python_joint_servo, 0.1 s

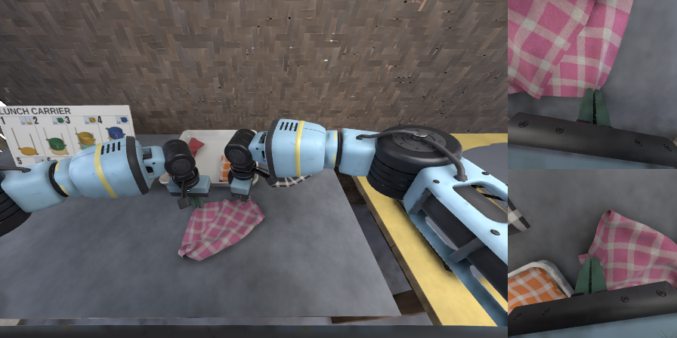R joints 115 4 -102 76 91 -77 -6, 520 29 840, 0 0 -100, -98 20 0, 1. L joints 107 39 -94 99 80 -81 59, 508 186 818, 0 0 -100, 3 100 0, 2. Torso joints 400. Base. Head 0 46. Camera 197 0 1306, 70 0 -72, 0 -100 0
right.servo_j([2.015, 0.077, -1.786, 1.333, 1.593, -1.350, -0.108])
right.gripper.move(0.001)
left.servo_j([1.861, 0.682, -1.636, 1.735, 1.398, -1.413, 1.038])
left.gripper.move(0.002)
torso.move(0.400)
base.move(0.000, 0.000, 0.000)
head.move(0.001, 0.799)

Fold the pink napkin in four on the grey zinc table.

right.servo_j([2.032, 0.104, -1.782, 1.371, 1.602, -1.357, 0.004])
right.gripper.move(0.000)
left.servo_j([1.889, 0.687, -1.628, 1.751, 1.423, -1.436, 1.056])
left.gripper.move(0.000)
